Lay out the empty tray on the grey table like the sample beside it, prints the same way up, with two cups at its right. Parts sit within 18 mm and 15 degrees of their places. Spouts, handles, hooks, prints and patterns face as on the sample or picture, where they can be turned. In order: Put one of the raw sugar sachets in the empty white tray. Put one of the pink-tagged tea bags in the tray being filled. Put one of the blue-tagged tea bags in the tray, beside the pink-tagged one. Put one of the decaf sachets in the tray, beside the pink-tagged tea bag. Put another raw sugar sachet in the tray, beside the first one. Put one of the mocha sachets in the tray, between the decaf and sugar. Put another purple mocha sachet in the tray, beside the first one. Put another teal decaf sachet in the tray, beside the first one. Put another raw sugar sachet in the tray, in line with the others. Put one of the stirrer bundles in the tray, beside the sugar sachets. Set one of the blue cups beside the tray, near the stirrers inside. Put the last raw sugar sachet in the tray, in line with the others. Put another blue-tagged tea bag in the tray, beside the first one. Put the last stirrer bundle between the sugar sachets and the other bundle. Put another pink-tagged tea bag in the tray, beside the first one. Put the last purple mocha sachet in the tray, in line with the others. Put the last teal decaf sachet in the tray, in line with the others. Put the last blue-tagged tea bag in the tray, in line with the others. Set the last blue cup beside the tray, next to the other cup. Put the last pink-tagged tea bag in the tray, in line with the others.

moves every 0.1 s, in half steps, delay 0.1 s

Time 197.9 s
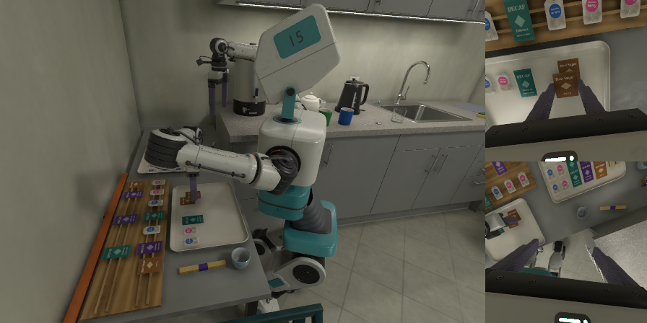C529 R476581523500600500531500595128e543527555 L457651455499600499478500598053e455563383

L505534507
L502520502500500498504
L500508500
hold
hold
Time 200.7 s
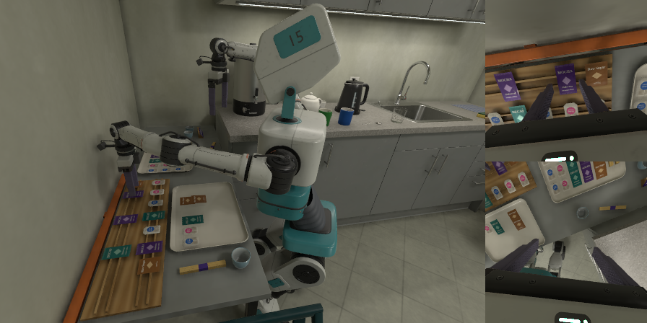C529 R476581523500600500531500595128e543527555 L392651458501600500478500598061e452580414

hold
hold
L498512502
L496524501
L498526502
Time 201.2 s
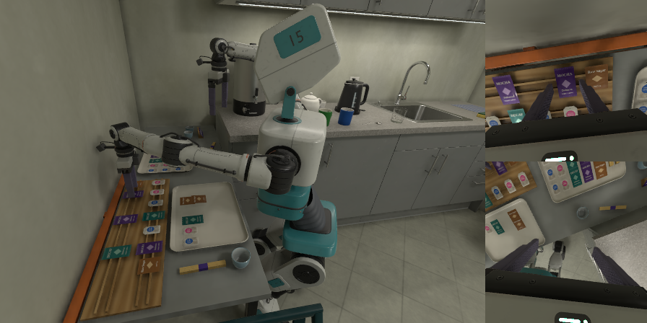C529 R476581523500600500531500595128e543527555 L391654459500600500478500598061e453581416

L498516502
L500508500
hold
hold
L500502500500500500483
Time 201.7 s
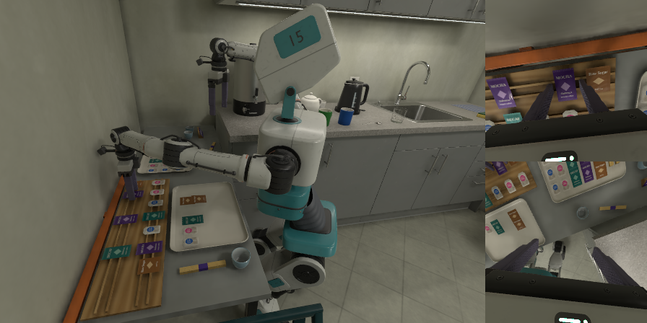C529 R476581523500600500531500595128e543527555 L391656459500600500478500598061e453584417

hold
hold
hold
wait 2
L500498500
L500480500500500500497
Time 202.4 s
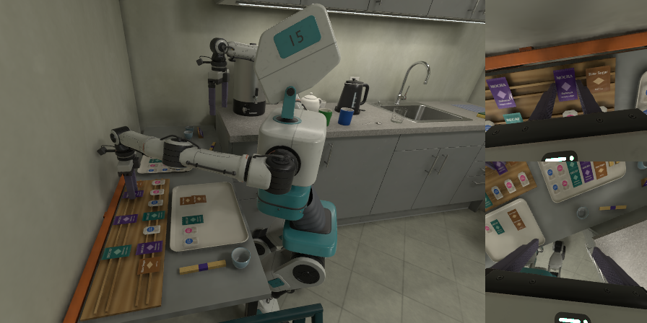C529 R476581523500600500531500595128e543527555 L391656459500600500478500598046e453584416

L500462500
L500470500
hold
hold
hold
L515494496
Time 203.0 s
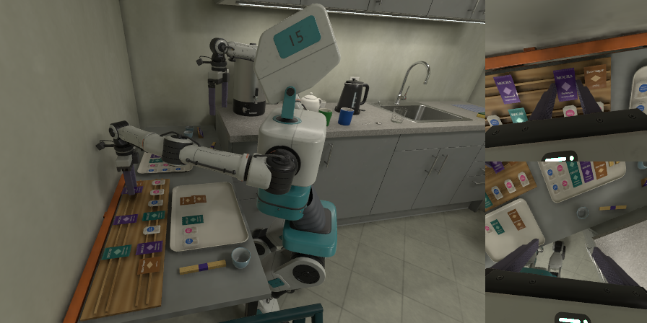C529 R476581523500600500531500595128e543527555 L391651459500600500478500598046e453581416

L532488490
L551490485e493462420
L567498481
L582500479
L590500476
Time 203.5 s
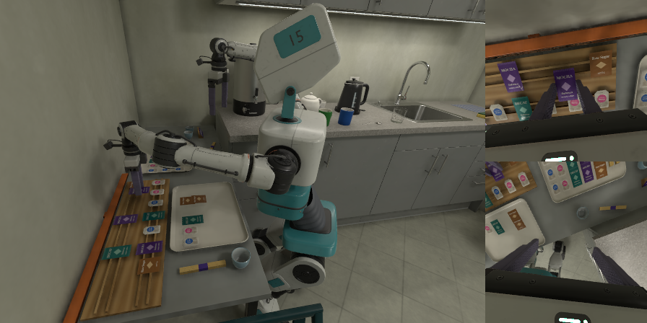C529 R476581523500600500531500595128e543526555 L401650456499600500478500598046e451574400

L594500475
L596500475
L596500475e516480446
L596500475e517480450
L596500475e516486454
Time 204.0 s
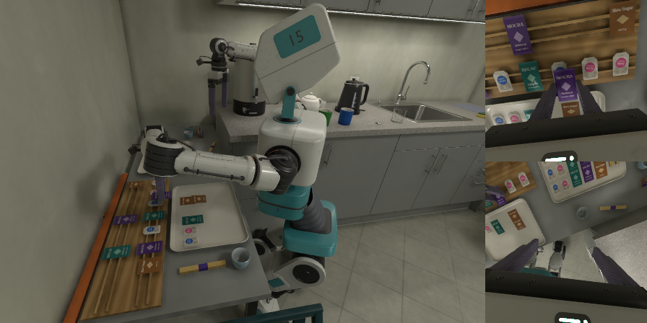C529 R476581523500600500531500595128e543527555 L427650449499600500478500598046e455568380

L596500475e518486458
L592508476
L584522477
L557532484
L527538494
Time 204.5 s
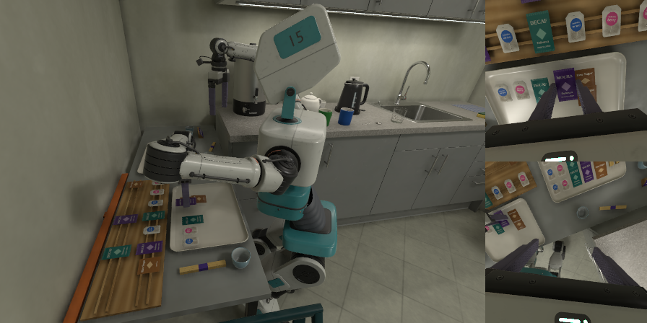C529 R476581523500600500531500595128e543527555 L452652442499600500478500598046e459565369

L508534499
L502524500500500498505
L500512500500500498504
L498504500500500500500
hold
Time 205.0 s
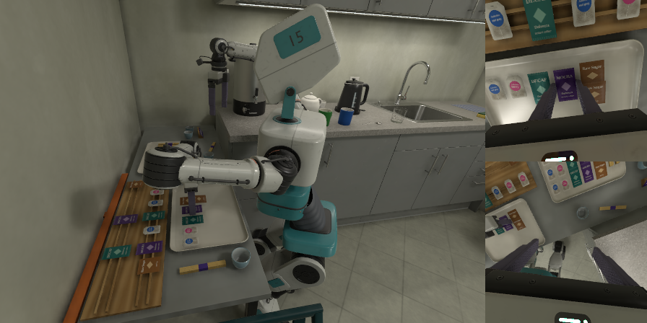C529 R476581523500600500531500595128e543527555 L456659441500600500478500598046e458569369

hold
hold
hold
L500478500
L492460497
L463456487
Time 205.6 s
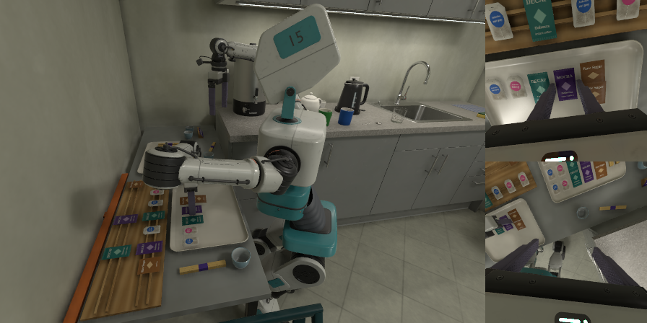C529 R476581523500600500531500595128e543527555 L456657441500600500478500598050e458568369

L433462477e513486478
L414478468
L404494465500500500511
L400502464
L400500464
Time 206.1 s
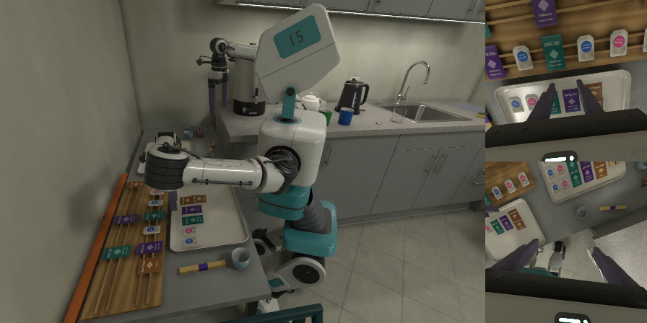C529 R476581523500600500531500595128e543527555 L437649434500600500478500598050e460567364

L402500466
L402500466
L402500464
L408502467e486508530
L431510476
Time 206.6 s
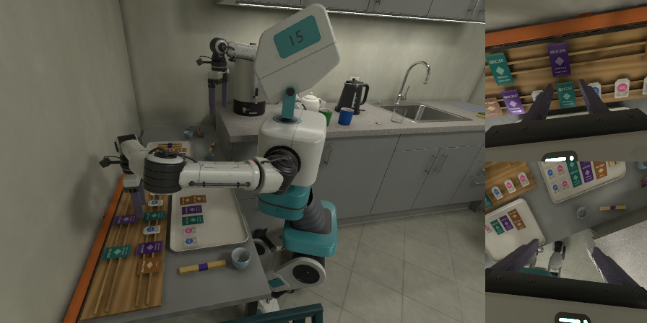C529 R476581523500600500531500595128e543527555 L410649424501600501478500598061e458571367

L457516486
L480512495
L494504499
hold
hold
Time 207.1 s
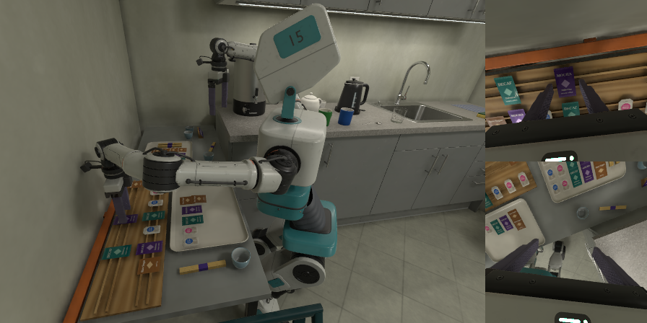C529 R476581523500600500531500595128e543527555 L399652421500600500478500598061e455573372

L500512500
L500524500
L500526500
L500518500
hold
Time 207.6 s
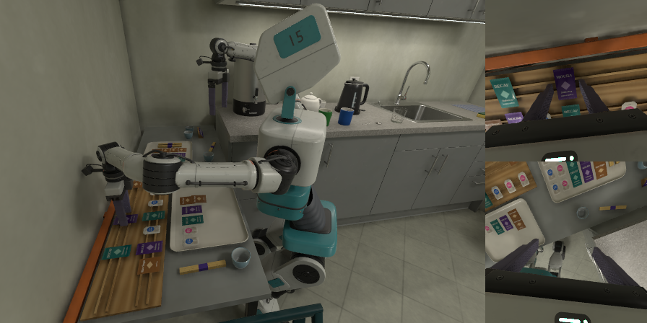C529 R476581523500600500531500595128e543527555 L399656421500600500478500598061e455575372

hold
L500502500500500500483
hold
hold
hold
L500498502
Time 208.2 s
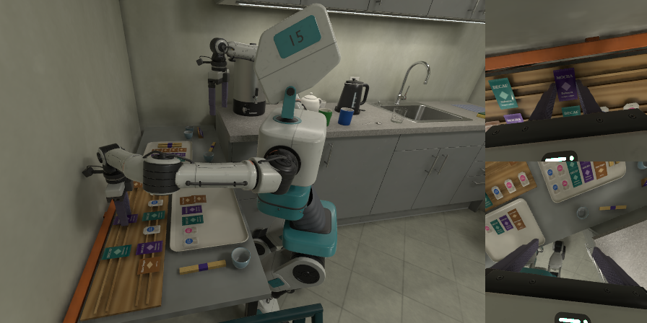C529 R476581523500600500531500595128e543527555 L399656421500600500478500598046e455575372

L500480502
L500462500500500500497
L500470498
hold
hold
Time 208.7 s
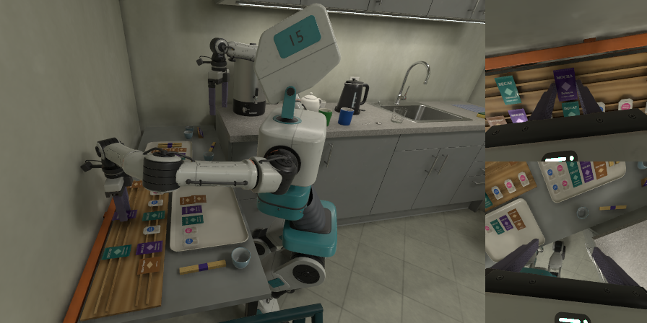C529 R476581523500600500531500595128e543527555 L399651421500600500478500598046e455573372

hold
L517494506
L537488513
L562490521
L583498527e516480472
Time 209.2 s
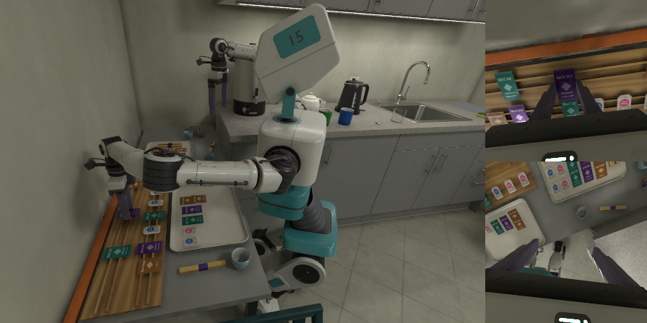C529 R476581523500600500531500595128e543527555 L403650422500600500478500598046e456572370

L595500531
L598500534
L600500534
L600500534
L598500534
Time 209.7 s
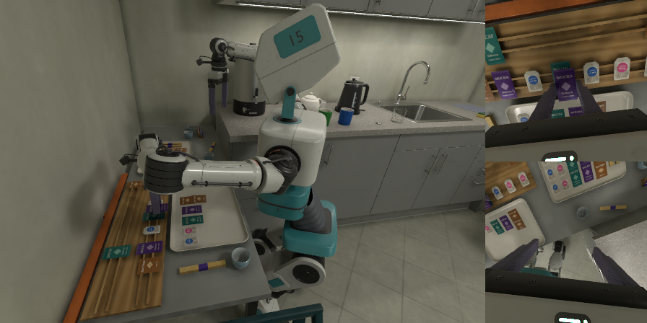C529 R476581523500600500531500595128e543527555 L429650430499600500478500598046e460568364

L598500534e501484510
L598500534
L598502534
L594510533
L585518528
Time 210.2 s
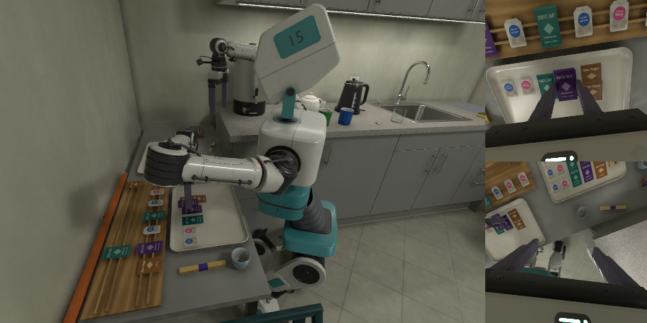C529 R476581523500600500531500595128e543527555 L456650439499600500478500598046e460564367

L558530518
L527538510e489508523
L508532503
L502520500500500500504
L500510500
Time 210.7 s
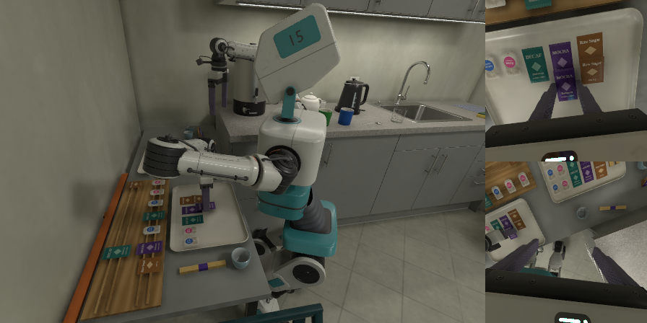C529 R476581523500600500531500595128e543526555 L469657444500600500478500598046e457565374

hold
hold
hold
hold
L498478498
L491460493
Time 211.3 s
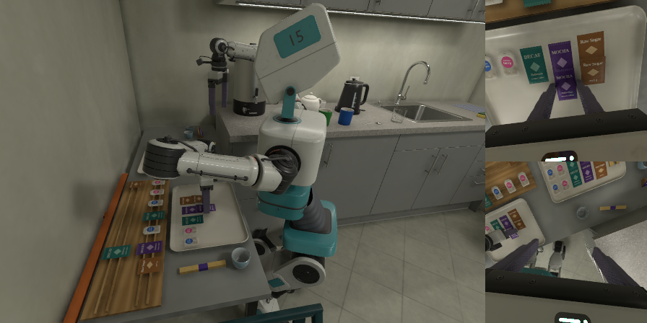C529 R476581523500600500531500595128e543527555 L469658444500600500478500598050e456566374

L470458470
L445466446
L431482432
L425496427e534516432
L423500425e534514440
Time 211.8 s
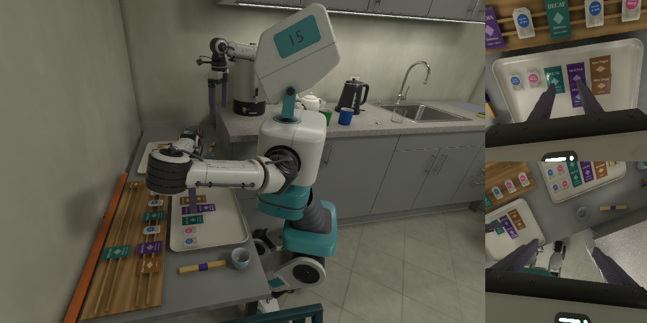C529 R476581523500600500531500595128e543527555 L456649431500600500478500598050e463565360

L423500425
L423500425
L423500425498500500511
L423500425
L423502425
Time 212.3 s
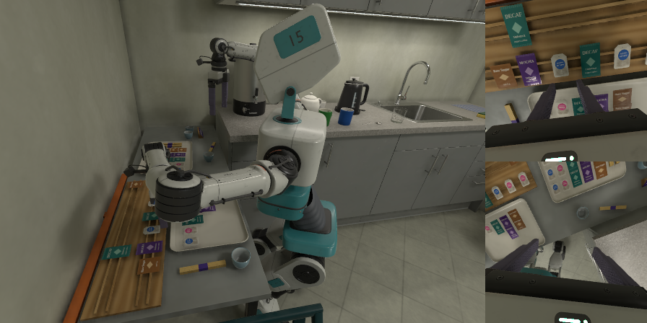C529 R476581523500600500531500595128e543527555 L435649411501600500478500598050e471571346

L423502425e510506487
L423500425e505502495
L425498427e500502500
L431502432e495502505
L447508448
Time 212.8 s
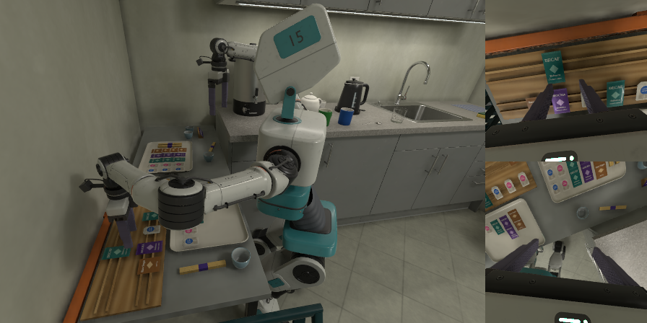C529 R476581523500600500531500595128e543527555 L414650390501600500478500598061e473573344

L466514469
L484510488
hold
L500500500
hold
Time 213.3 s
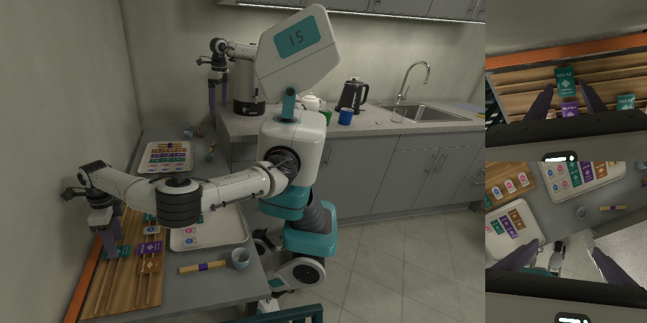C529 R476581523500600500531500595128e543527555 L408652384500600500478500598061e471574345

L500502500
L500514500
L500524500
L500524500
L500516500502500502500
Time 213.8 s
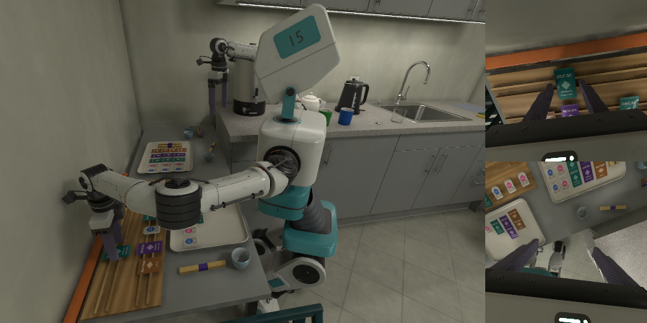C529 R476581523500600500531500595128e543527555 L408655384500600499478501598061e471575345

L500508500
L500502500500500500500
hold
L500502500500500500483
hold
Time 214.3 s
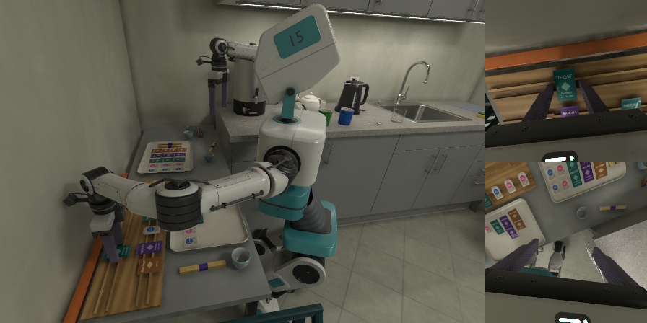C529 R476581523500600500531500595128e543527555 L408656384500600500478500598061e471576345

hold
hold
L500490500
L500470500500500500497
L500466500
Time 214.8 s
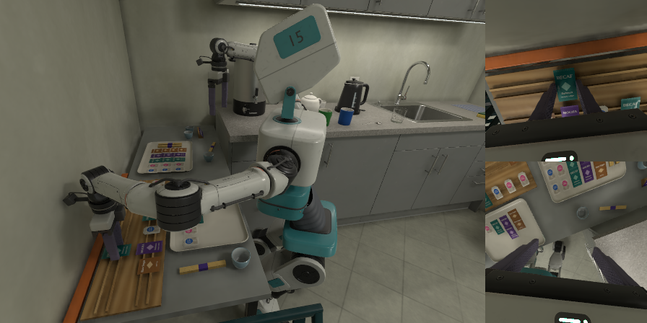C529 R476581523500600500531500595128e543527555 L408655384500600500478500598046e471576345

L500480502
L500496500
hold
hold
L517494510
L535488525
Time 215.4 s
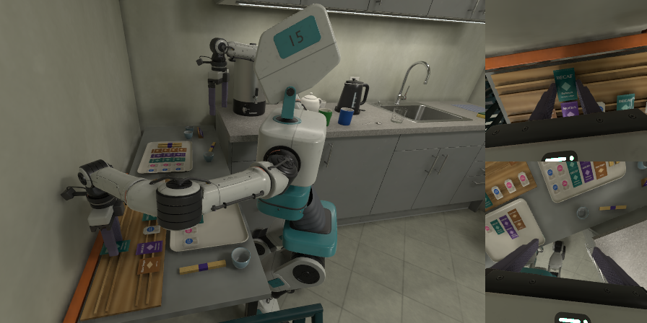C529 R476581523500600500531500595128e543527555 L408651384499600500478500598046e471574345

L557490542
L577496555
L587500560500500498500e514496488
L588500563e509492493
L590500565e502492500
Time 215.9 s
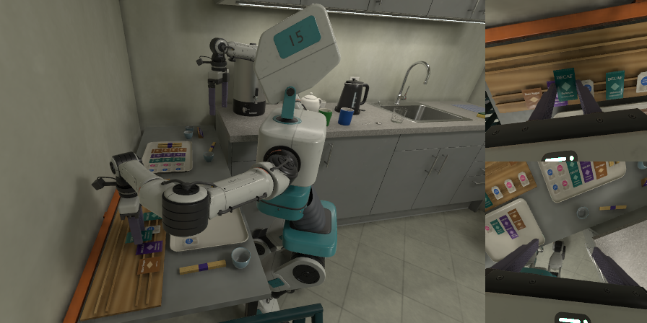C529 R476581523500600500531500595128e543527555 L425649396499600500478500598046e475574341

L590500563e497492504
L590500563e490490513
L590500565e486484516
L590500565
L588502565
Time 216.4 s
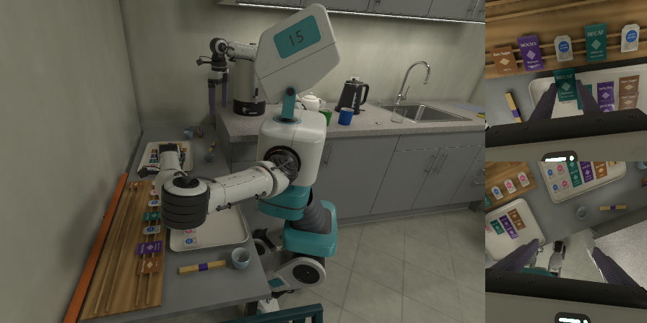C529 R476581523500600500531500595128e543527555 L450649413499600499478500598046e474571343

L586508562
L581516557
L557530540
L527540522e478506529
L509534507e490504515
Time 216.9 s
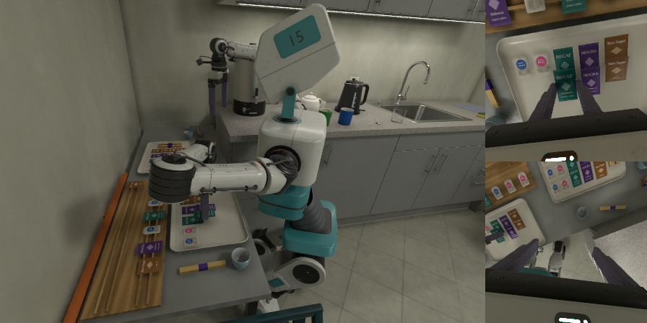C529 R476581523500600500531500595128e543527555 L471653428499600499478501598046e465567356

L502522502502500500504e496508501
L500510502e498506500
hold
hold
hold
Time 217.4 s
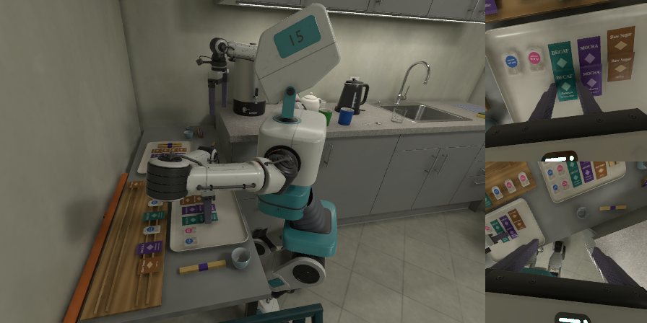C529 R476581523500600500531500595128e543526555 L473659429499600500478500598046e463568358

hold
hold
hold
L500482498
L497464494
L482458471
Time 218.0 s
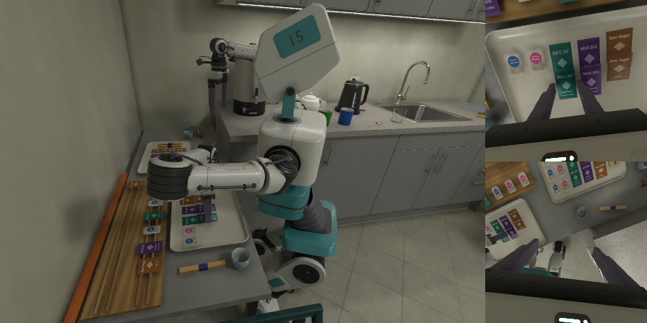C529 R476581523500600500531500595128e543527555 L472656429499600500478500598050e464568357

L465464443
L454480425
L451494419
L449500416
L447500414498500500517
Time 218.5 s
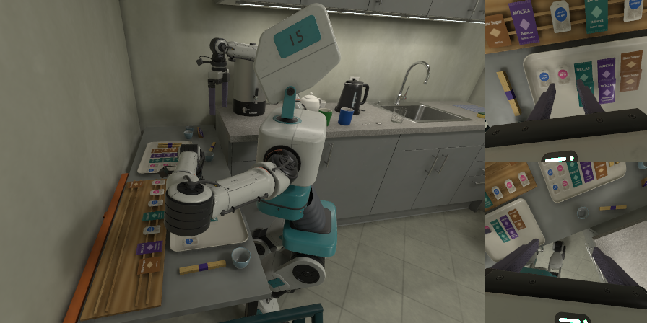C529 R476581523500600500531500595128e543527555 L461649411500600501478499598050e477572340

L447500414
L447502414
L447502414
L447500416
L449500418
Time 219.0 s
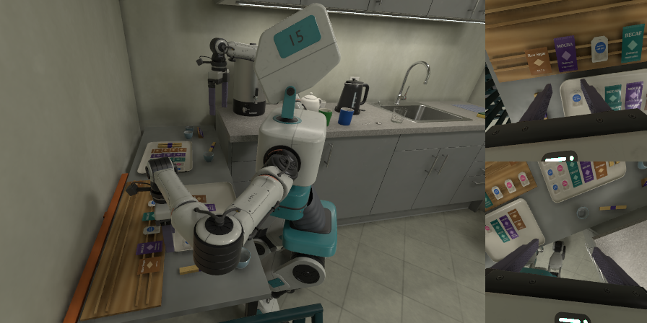C529 R476581523500600500531500595128e543527555 L447650388500600501478499598067e492582328

L454502423
L465508443
L478514467
L490512486
L497504495
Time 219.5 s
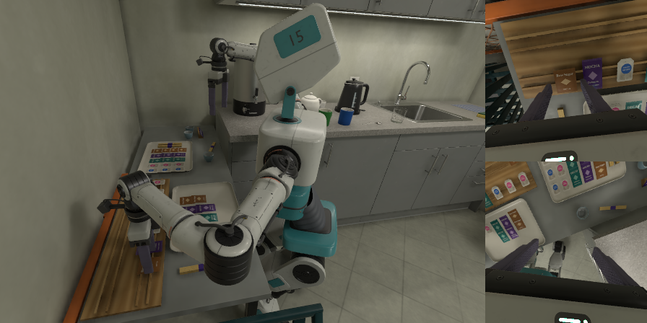C529 R476581523500600500531500595128e543527555 L437652372500600501478500598067e496585326

hold
hold
L497512504
L497524504
L500524502
L500518502
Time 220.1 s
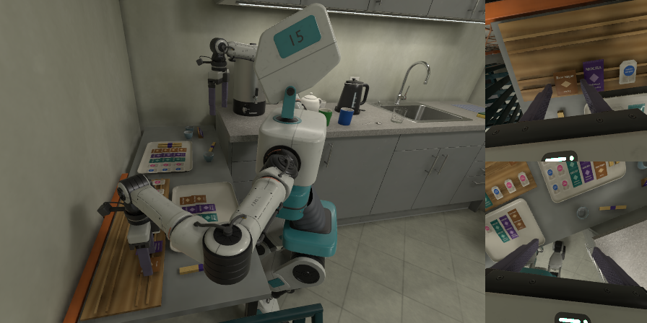C529 R476581523500600500531500595128e543527555 L437654372500600500478500598067e496585326

hold
L500502500
L500502500500500500484
hold
hold
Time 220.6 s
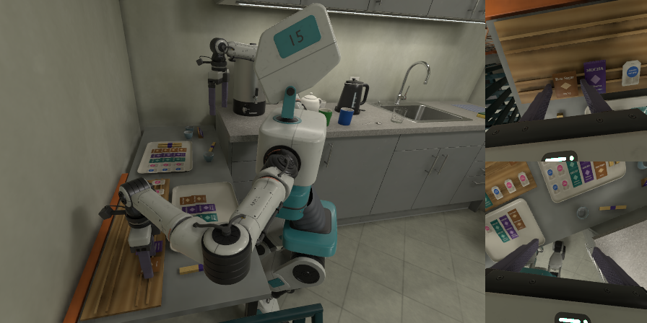C529 R476581523500600500531500595128e543526555 L437656373500600500478500598064e496585326

hold
L500490500
L500470500500500500497
L500466500
L500482500
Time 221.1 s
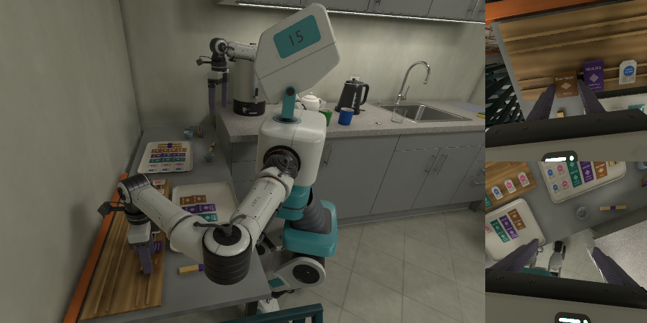C529 R476581523500600500531500595128e543527555 L437652373500600500478500598053e496585326

hold
hold
hold
L506494515
L514488534
L522490560
